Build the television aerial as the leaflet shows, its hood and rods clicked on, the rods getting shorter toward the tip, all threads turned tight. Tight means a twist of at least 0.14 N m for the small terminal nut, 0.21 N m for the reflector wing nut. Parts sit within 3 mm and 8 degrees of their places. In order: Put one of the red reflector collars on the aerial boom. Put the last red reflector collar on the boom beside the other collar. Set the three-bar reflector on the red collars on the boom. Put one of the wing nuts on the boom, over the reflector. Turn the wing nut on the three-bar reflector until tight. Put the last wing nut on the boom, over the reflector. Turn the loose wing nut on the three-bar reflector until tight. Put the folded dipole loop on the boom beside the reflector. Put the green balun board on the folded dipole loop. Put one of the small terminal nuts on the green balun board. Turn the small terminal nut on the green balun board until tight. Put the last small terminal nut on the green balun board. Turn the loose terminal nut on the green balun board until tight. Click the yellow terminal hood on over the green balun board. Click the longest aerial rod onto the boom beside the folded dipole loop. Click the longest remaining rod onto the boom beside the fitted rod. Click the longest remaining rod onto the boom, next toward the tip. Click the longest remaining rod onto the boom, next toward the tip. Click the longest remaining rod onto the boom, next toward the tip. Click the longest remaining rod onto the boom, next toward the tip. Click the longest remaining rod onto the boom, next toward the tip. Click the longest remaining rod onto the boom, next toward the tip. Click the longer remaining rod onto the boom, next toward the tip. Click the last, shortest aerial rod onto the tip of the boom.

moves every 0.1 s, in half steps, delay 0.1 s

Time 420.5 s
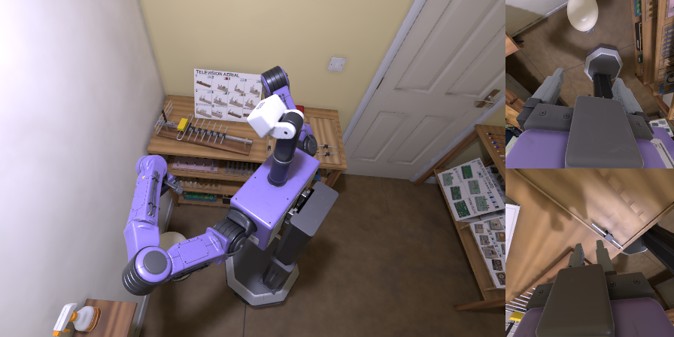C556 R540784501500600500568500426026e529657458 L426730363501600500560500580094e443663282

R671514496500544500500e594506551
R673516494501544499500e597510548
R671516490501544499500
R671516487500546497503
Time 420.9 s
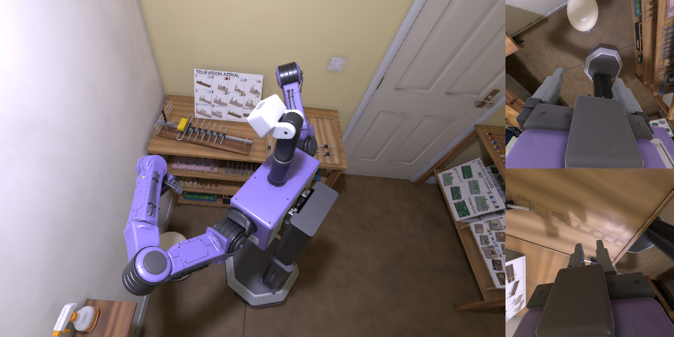C556 R570786500499600500546500411026e549658468 L426730363501600500560500580094e443663282

R670516486500546497500
R671516484499546499500
R671514484500544497500
R670514483500544497500
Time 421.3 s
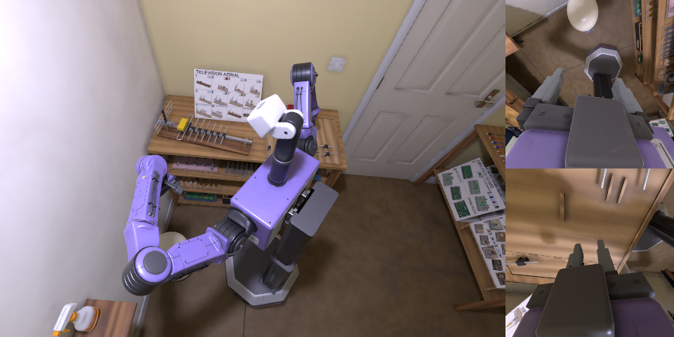C556 R596789498499600500522500402029e564662473 L426730363501600500560500580094e443663282

R664514483501542499500
R650514486501538499500
R616520488500530500500
R576524493
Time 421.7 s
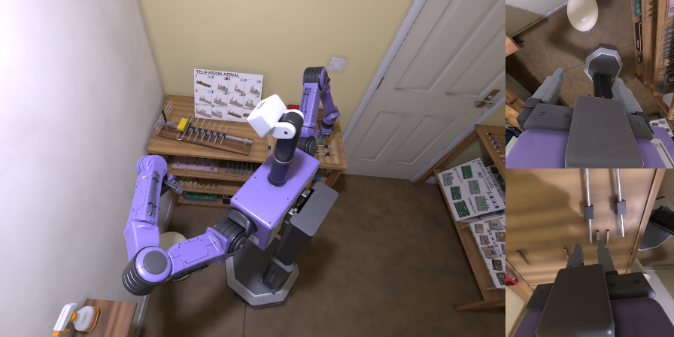C556 R619791496499600500502500400029e575667476 L426730363501600500560500580094e443663282

R543522495499510499500
hold
R508506500
hold
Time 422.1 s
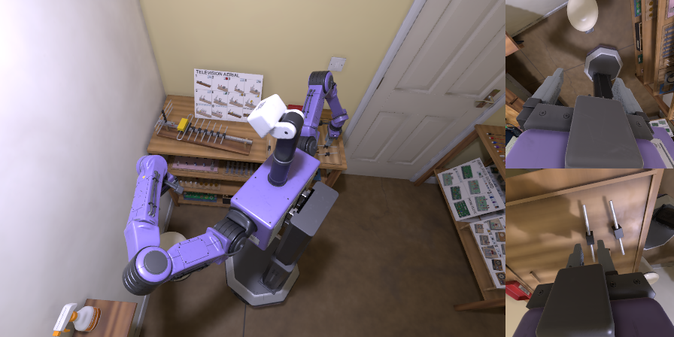C556 R629794495500600499494499400029e581673477 L426730364500600500560500580094e443663282

R501500501501500499500
hold
R500500500
hold
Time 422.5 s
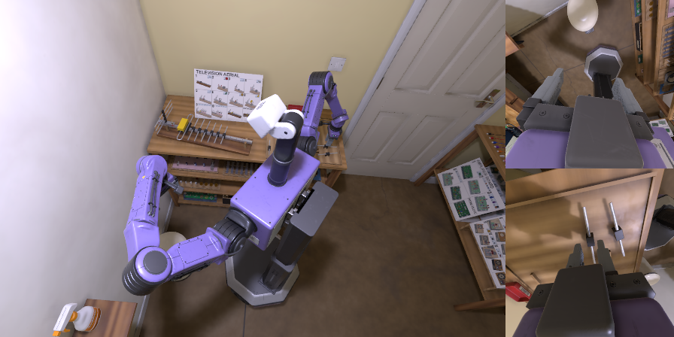C556 R629794495500600500493500400029e581673477 L426730363500600500560500580094e443663282

hold
R499510499
R499520496
R499532496
R499538499
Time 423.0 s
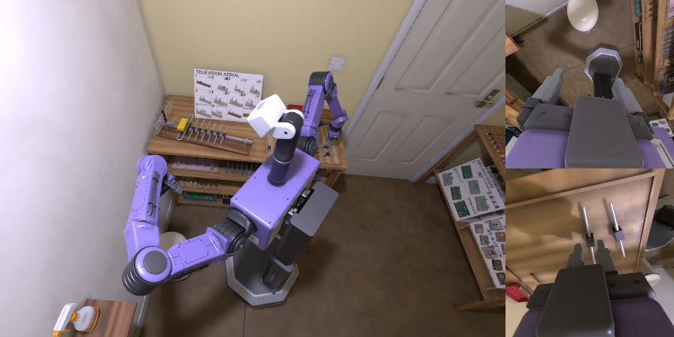C556 R629796495500600500493500400029e582674478 L426730363500600500560500580094e443663282

R499536499
R499530499
R500520500500502500500
R500512500
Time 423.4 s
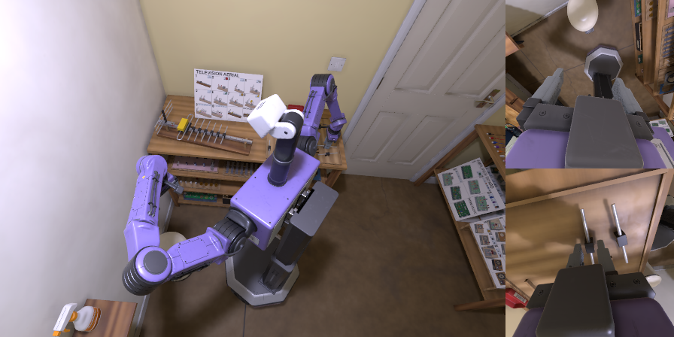C556 R629802495500600500493500400029e585677479 L426730364500600500560500580094e443663282

hold
hold
R500502500
R500502500500500500471
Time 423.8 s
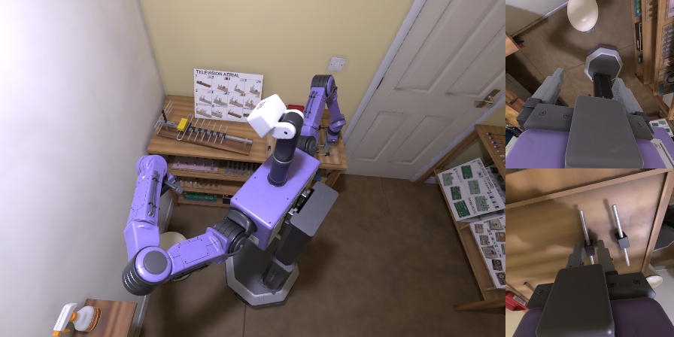C556 R629803495500600500493500400029e585678479 L426730363500600500560500580094e443663282

hold
R500500500
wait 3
R499470501
R492440500500498500500
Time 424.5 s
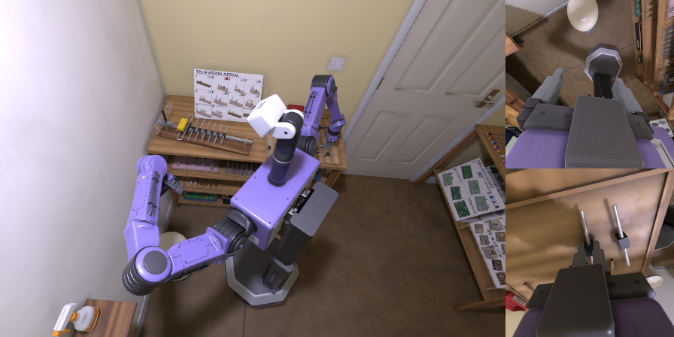C556 R629803495500600500493500400015e585678479 L426730363500600500560500580094e443663282

R465414501500492500500
R431410500500484500500
R387428501500472500500
R353452500499460501500e401434470
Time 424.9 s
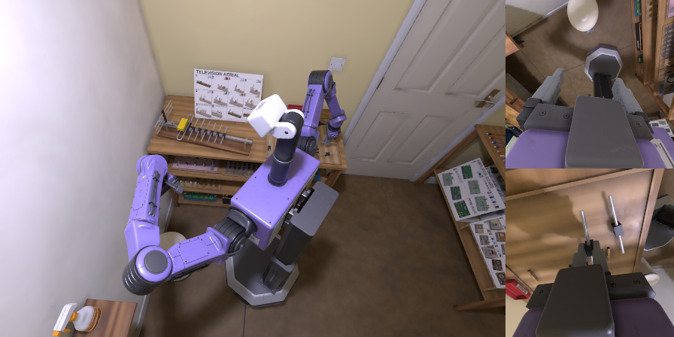C556 R625792495500600500496500400015e578670476 L426730364500600500560500580094e443663282

R332470501499452501500
R323480501499450501500
R320484501499448501500
R319484500499448501500
